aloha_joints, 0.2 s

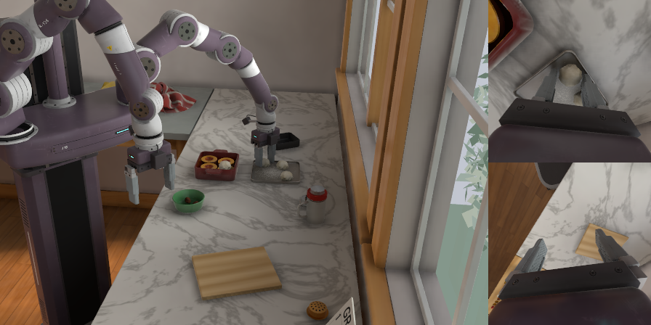R joints -36 32 10 114 0 24 36, 349 22 220, 0 0 -100, 0 100 0, 94. L joints 80 57 47 43 0 32 -85, 143 640 26, 0 1 -100, 9 100 1, 46. Torso joints 784. Base. Camera 1317 -605 854, -64 63 -44, 69 72 1
[1.391, 1.003, 0.820, 0.747, 0.004, 0.560, -1.480, 0.49, -0.626, 0.558, 0.174, 1.996, 0.001, 0.415, 0.625, 1.00, 0.784, 0.000, 0.000, 0.000]

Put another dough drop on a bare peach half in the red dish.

[1.389, 1.002, 0.820, 0.748, 0.003, 0.562, -1.477, 0.46, -0.626, 0.558, 0.174, 1.996, 0.001, 0.415, 0.625, 1.00, 0.784, 0.000, 0.000, 0.000]
